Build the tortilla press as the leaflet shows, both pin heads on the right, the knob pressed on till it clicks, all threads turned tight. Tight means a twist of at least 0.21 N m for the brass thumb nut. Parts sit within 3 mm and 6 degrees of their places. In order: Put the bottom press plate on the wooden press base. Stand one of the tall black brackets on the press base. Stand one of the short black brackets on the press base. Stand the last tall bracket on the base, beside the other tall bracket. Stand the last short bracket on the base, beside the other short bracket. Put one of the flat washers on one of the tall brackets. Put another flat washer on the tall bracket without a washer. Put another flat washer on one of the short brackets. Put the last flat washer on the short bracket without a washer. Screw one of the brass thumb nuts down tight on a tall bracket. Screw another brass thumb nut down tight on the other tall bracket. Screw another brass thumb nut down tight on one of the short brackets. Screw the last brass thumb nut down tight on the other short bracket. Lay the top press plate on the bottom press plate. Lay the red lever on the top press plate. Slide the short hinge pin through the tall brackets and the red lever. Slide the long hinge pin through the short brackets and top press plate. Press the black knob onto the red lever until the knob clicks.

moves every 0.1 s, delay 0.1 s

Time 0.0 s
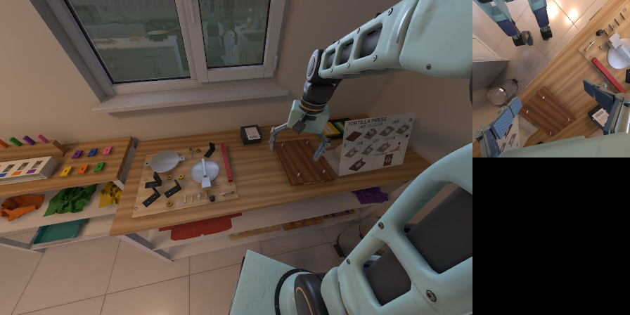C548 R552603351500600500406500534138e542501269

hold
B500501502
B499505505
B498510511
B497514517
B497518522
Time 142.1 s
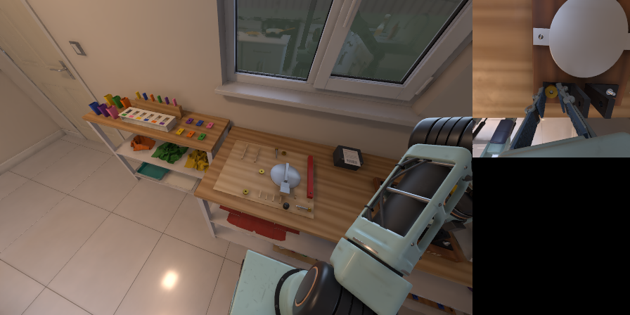C548 R674666306501600501598499483026e599549308

R500501499499556501500
R500501499500556500500
R500501499500555500500
R500501499500555501500
R500501499500551501500
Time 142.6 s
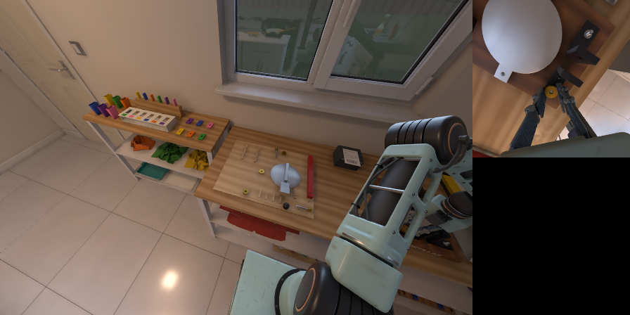C548 R675666306502600500533500406026e596555314

R500501499500532501500
hold
R500501499500502500500
hold
hold
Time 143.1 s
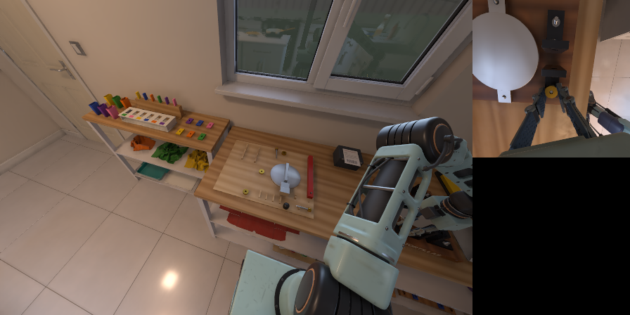C548 R675666306501600500495500400026e595558317

R500501499500499500510
R500501499500499500509
hold
R500500501500500500500
R500499501500496500500
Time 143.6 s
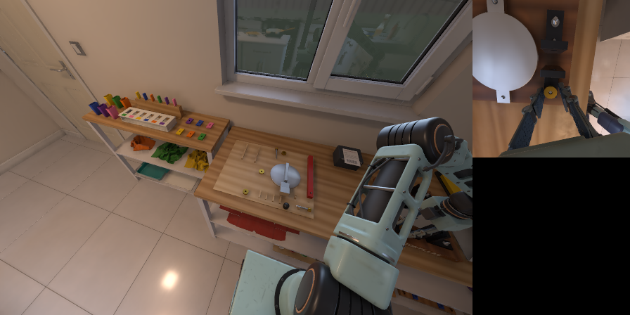C548 R675666306501600500495500400035e595558317

R500499501500477501500
R500500500499456501500e504494494
R500500500500447500500
R500499500500446500500
R500499500500444500500
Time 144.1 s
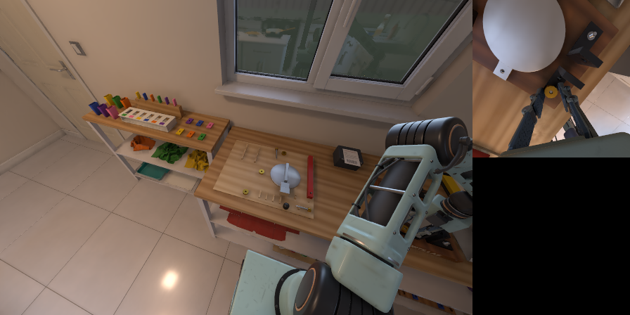C548 R674666306500600500557500418036e596555314

R500500501500444500500
R500500500500445500500e505491489
R500499499500445500500
R499499500500445500500
R500499500500445500500
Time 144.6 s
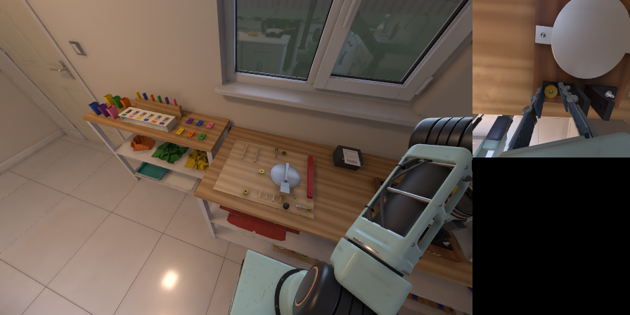C548 R674666306500600500600500498036e599549308

R500500500500445501500
R500500500500445501500
R500500500500445500500
R500499500501445500500
R500500500501445500500
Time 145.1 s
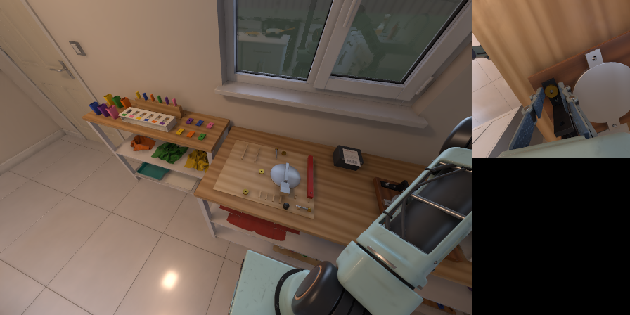C548 R674666306500600500542500591036e603544299

R500500500500446500500
R500500500500445500500
R500500500500445500500
R500500500500445500500
R500500500500445500500e506498487
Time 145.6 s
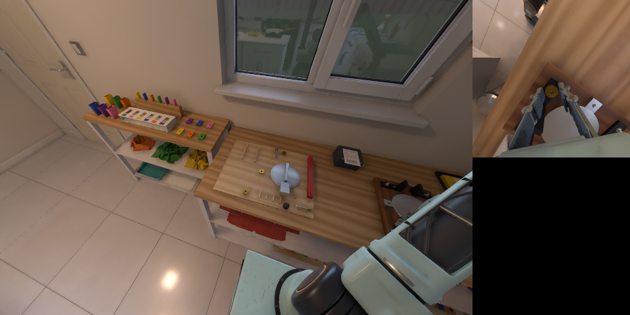C548 R674666306499600500442500582035e607541290

R500500500500446500500
R500500500500445500500
R500500500500445500500
R500500500500445500500
R500500500500446500500
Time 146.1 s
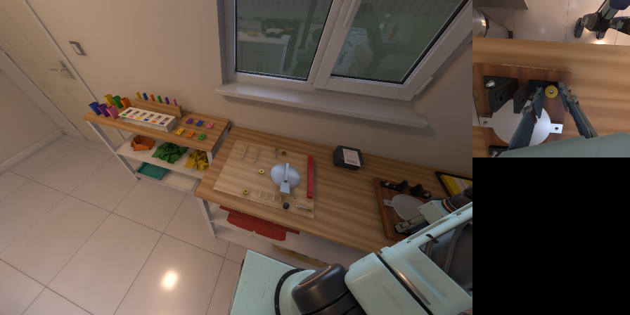C548 R674666306500600499400500492035e611540282

R500500500500445500500
R499500500500445501500
R499500500500445501500
R500500500501445500500
R500500500501449500484
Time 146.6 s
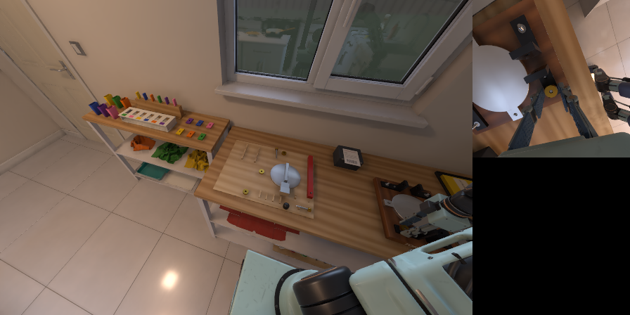C548 R674666306499600499458499409035e615541273

R500500500500469500500
R500500500500489500500
hold
hold
hold
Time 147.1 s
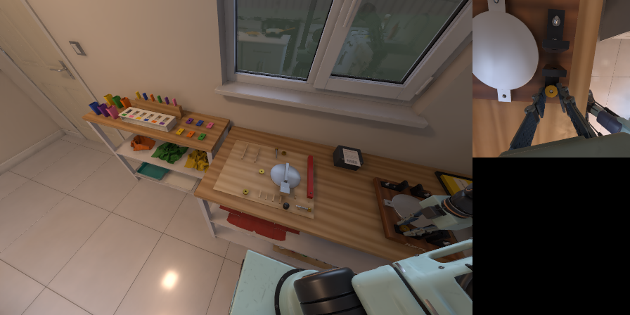C548 R674666306500600499495499400027e617542268

R500500500500504500491
R500501499500523500500
R500501499500544500500
R500501499500554500500
R500501499500555500500
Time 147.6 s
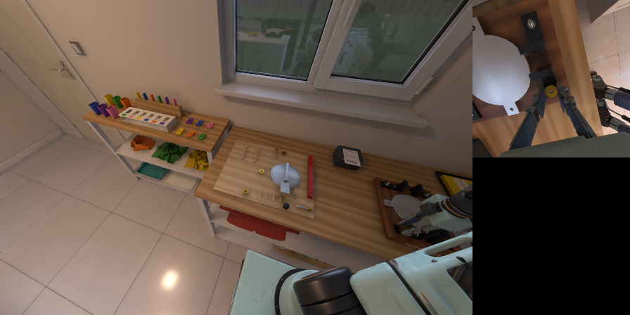C548 R674666306499600500452499412027e616541271

R500501499500555500500
R500501499499555500500
R500501500499555500500
R500501499499556500500
R500501499500554500500
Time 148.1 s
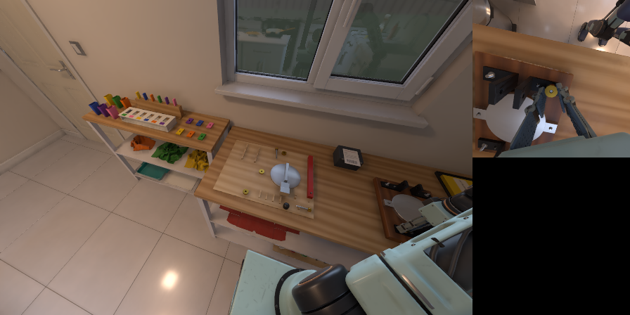C548 R674666306500600500400500498027e612540280

R500501499500554501500
R500501499499555501500e492504521
R500501500499555501500
R500501500499555501500
R500501499500555500500
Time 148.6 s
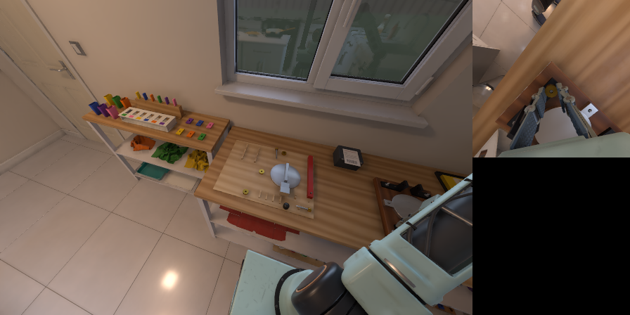C548 R674666306499600500448499586027e608541290

R500501499500555500500
R500501499500555500500
R500501500500555500500
R500501500500554500500
R500501499500554500500
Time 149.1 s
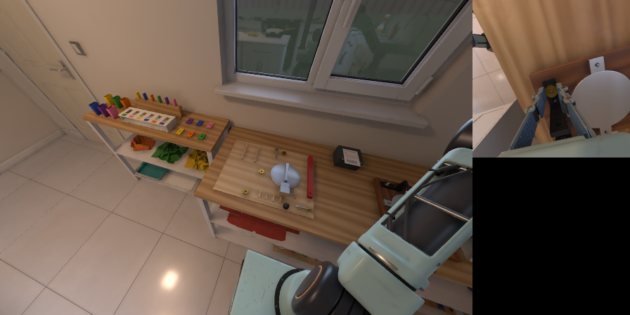C548 R674666306500600501548499588027e604544298

R500501499500555501500
R500501499500556501500
R500501499499556500500
R500501500499555500500
R500501500499555500500
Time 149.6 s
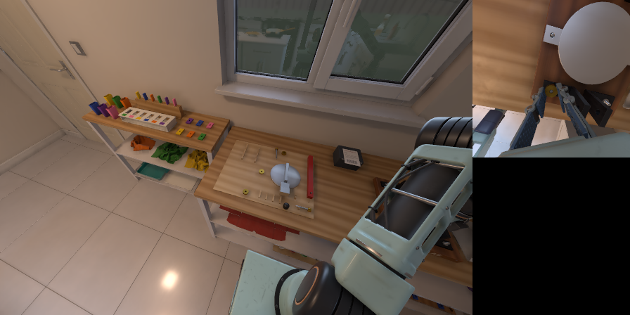C548 R674666306500600501600500503027e600548306

R500501499499555501500
R500501499499556501500e493515515
R500501499499556500500
R500501499500554500500
R500501499500555500500
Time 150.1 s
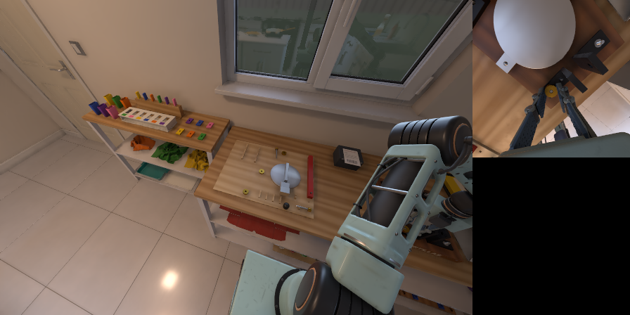C548 R674666306500600500552500415027e596554313

R500501499499552500500
R500501499500532501500
hold
R500501499499501500500
hold
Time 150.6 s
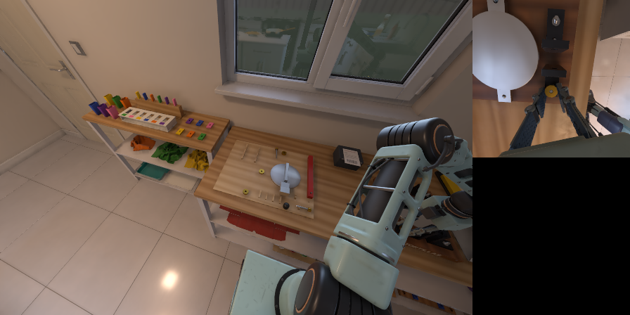C548 R674666306500600500495500400027e595558317

hold
R500501499500500500510
R500501499500500500509
hold
R500500501
R500500501499496500500
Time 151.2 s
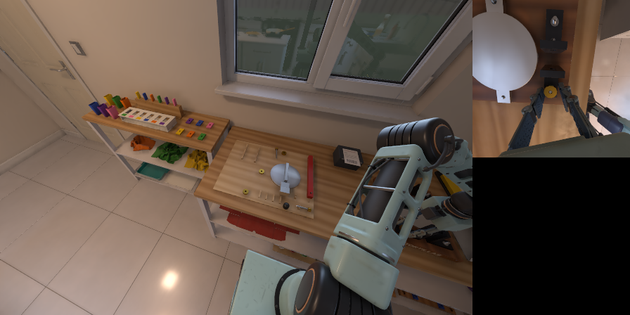C548 R674666306500600500495500400036e595558317

R500500501500476500500
R500500500500455500500e503492494
R500499499500447500500
R500499500500446500500
R500499500500445500500
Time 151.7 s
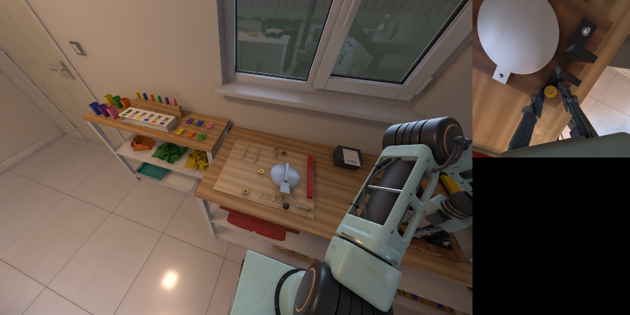C548 R674666306500600500539499408036e596555315

R500500500500445500500
R500500500500445500500
R500499500500445500500e505491489
R500499500500445500500
R500500500500446500500
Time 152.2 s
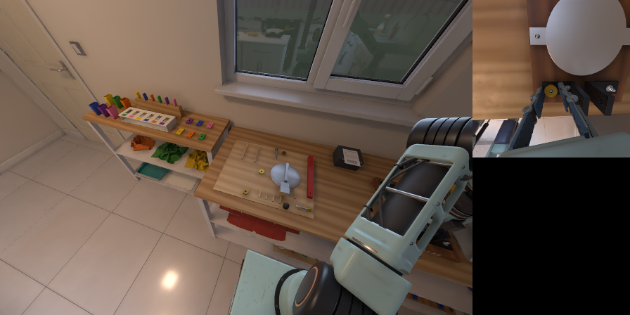C548 R674666306500600500600500499036e599549308

R500500500500446500500
R500500500500445501500
R500500500500445500500
R500500500501445500500
R500499500500445500500
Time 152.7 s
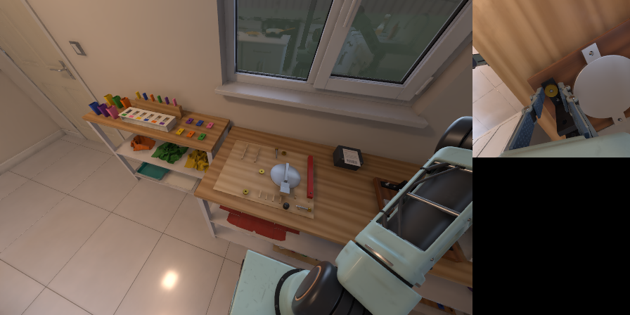C548 R674666306500600500551500586036e603544300

R500500500500445500500
R500500501500445500500
R500500500500445500500
R500500500500445500500
R500500500500445501500
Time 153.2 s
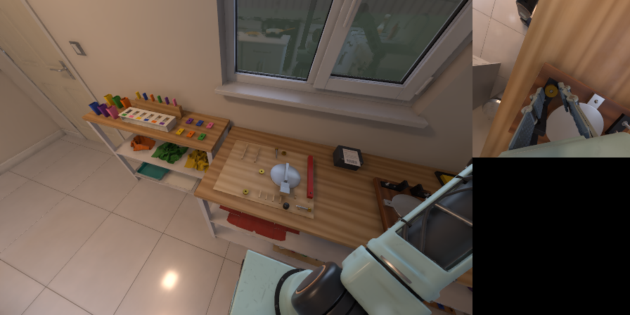C548 R674666306500600500461500592036e607541291

R500500500500445500500
R500500500500446500500
R499500500500446500500e506499487
R500500500500446500500
R500500500500445500500
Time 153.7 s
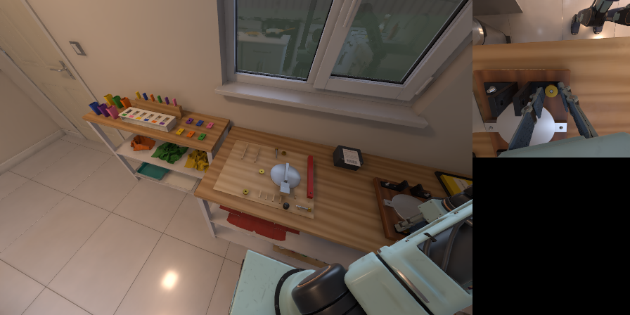C548 R674666306499600499401500512036e611540282

R500500499500445500500
R500500500500445500500
R500500500500445500500
R500500500500445500500
R500500500500449501484
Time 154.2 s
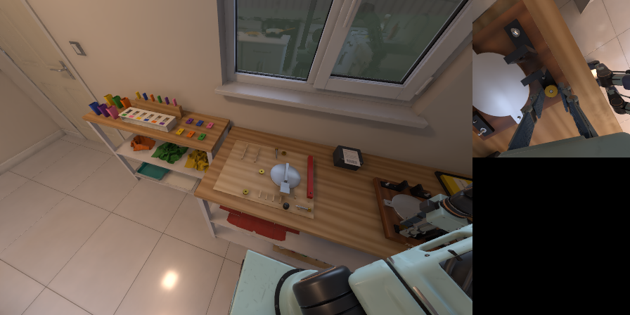C548 R674666306500600499448499414036e615541273

R500500500500468501500
hold
R499501499500499500500
hold
hold
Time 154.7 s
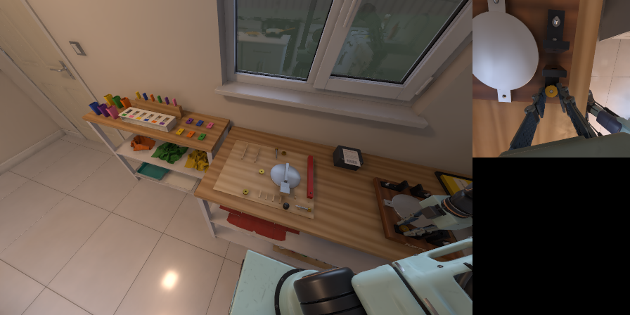C548 R674666306500600499495499400027e617542269

R499501499500504500500
R499501499500524500500
R499501499500547500500
R499501500500557500500
R499501500500558500500
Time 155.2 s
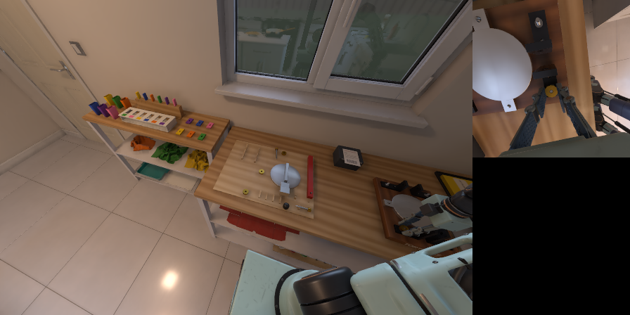C548 R674666306500600499461499408027e615541271

R499501500500559500500
R499501500500559500500
R500501500500558500500
R500501500499557500500
R500501500499557500500e491502521
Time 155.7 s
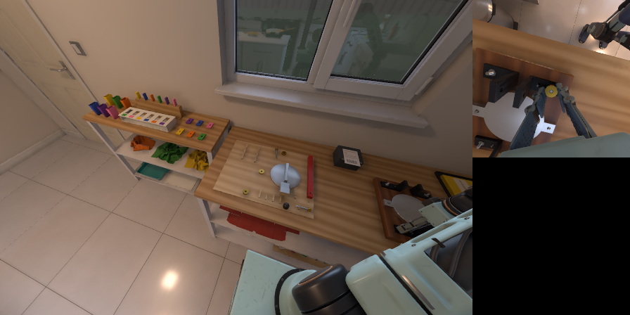C548 R674666306500600500400500494027e611540281

R500501500500558500500
R500501500500558500500
R500501500500557501500
R500501500500557501500
R500501500500558500500
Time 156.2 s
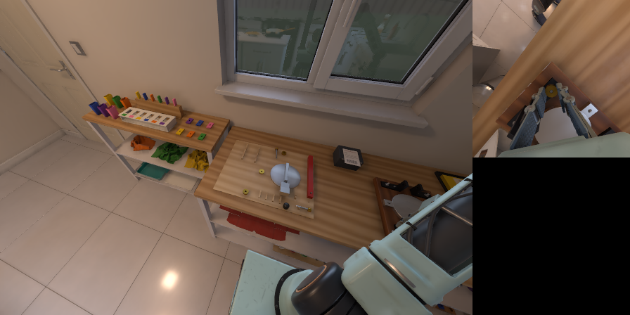C548 R674666306500600500439500580027e607541290

R500501500500558500500
R500501500500558500500
R501501499500557500500
R501501499500558500500
R500501499499557500500
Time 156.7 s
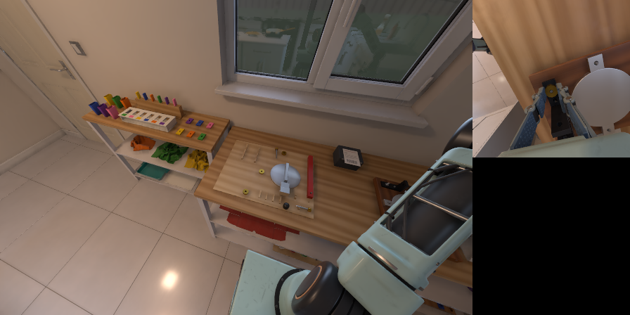C548 R674666306500600501553499585027e603544299

R500501499499558500500e492512519
R500501499500557500500
R500501499500557501500
R500501499499558501500
R500501499499558501500
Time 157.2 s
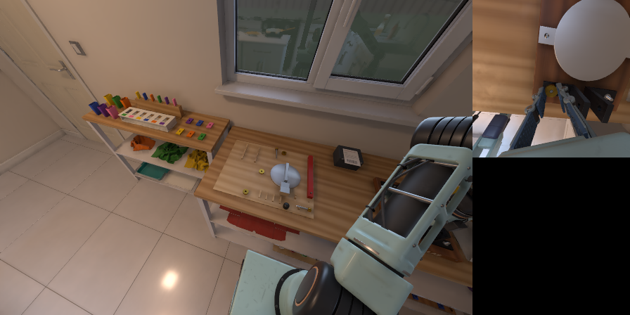C548 R674666306500600501600500492027e599549308

R500501499499558500500
R500501499499556500500
R500501499499549500500e495513512
R500501499500543500500
R500501499500535500500
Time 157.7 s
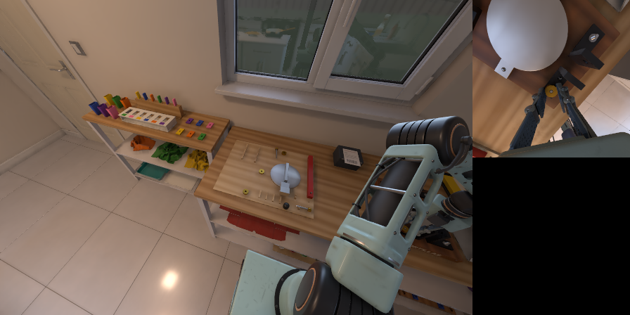C548 R674666306500600500551500414027e596555315

R500501499499527500500
R500501499499516500500
R500501499500507500500
R500501499500503500490
hold
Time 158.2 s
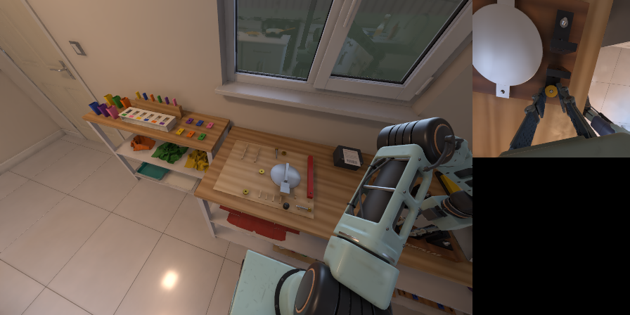C548 R674666306501600500506500400027e595558317

hold
hold
R500501499500502500510
hold
hold
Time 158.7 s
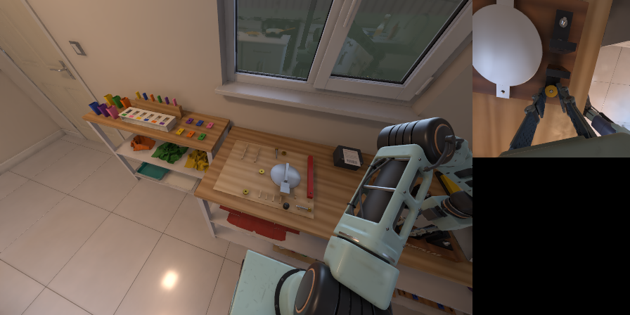C548 R674666306501600500505500400030e595558317

hold
R500495501
R500487501
R493480504500492500500
R481476511500478500500
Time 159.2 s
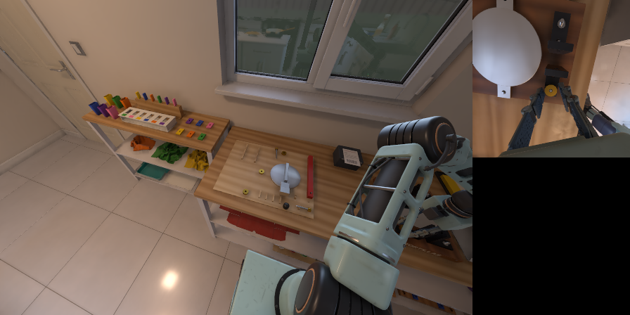C548 R674664306501600500504500400037e594556316

R468477518500466500505e471473505
R458484524499460500500e465472506
R454492526499457500500e465472502
R453496527500456501500e467474499
R453498527500457501500
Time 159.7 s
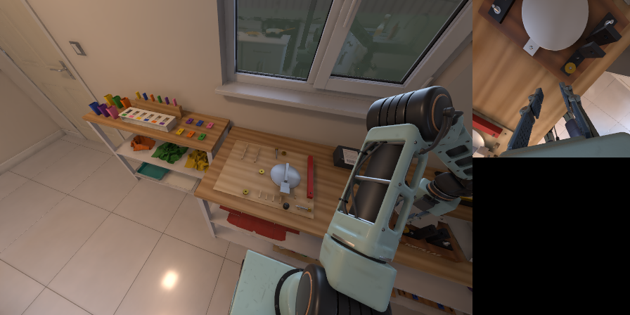C548 R657654317501600500562499421042e578541318

R453500528499457501500
R453501527499457500500
R452502527500456501500
R453503527500456501500
R453503528500456501500
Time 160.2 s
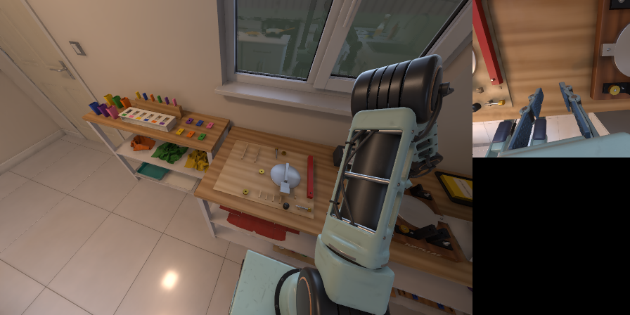C548 R631654332501600500600499493042e562530315

R452503528500456501500
R453503527500457500500
R453503527501457500500
R453503527500457501500
R452503528500456501500
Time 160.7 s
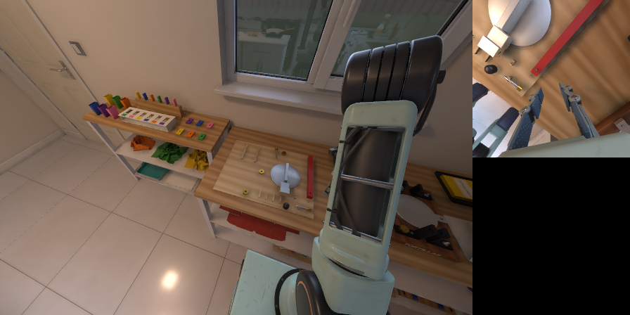C548 R605656347501600500572499569042e552524312

R453503527500457501500
R453503527500456501500
R452503527500456500500
R452504527501457500500
R452504527501457501500
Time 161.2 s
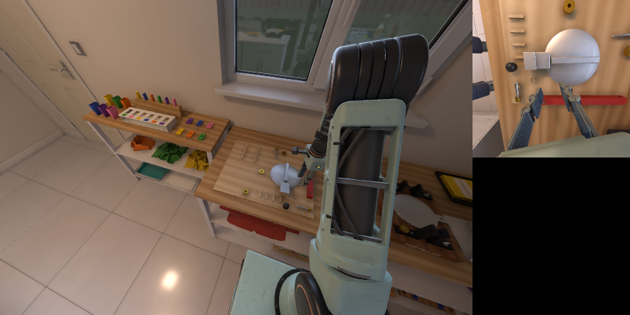C548 R581658361500600500505500600042e545523312

R453504527500457501500
R453505527500457500500
R454507526500458500500
R457508525500460501500
R463509522500464501500
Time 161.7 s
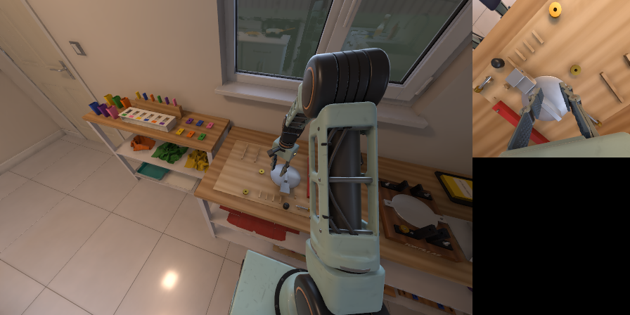C548 R553661377500600499424501565042e539528317

R470509517501471500500
R479509511501479500500
R488509507501486501500
R495507503500493501500
R499503501500498501500
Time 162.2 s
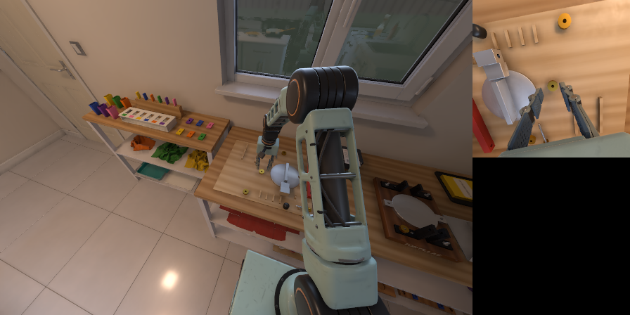C548 R539666386500600499402500520042e537535322

hold
hold
hold
R500506500500500499500
R500513500
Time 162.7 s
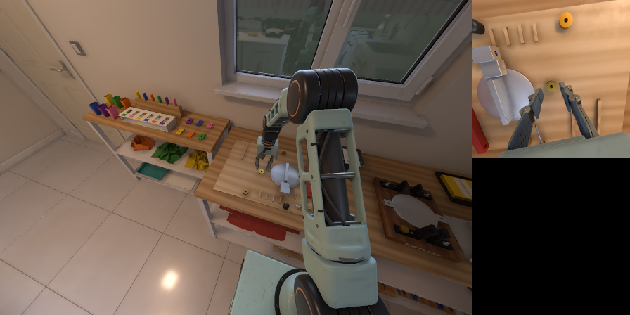C548 R538666386499600499402499518042e538535323

R499516500
R500514500
R500511500
R500508500
R500504500
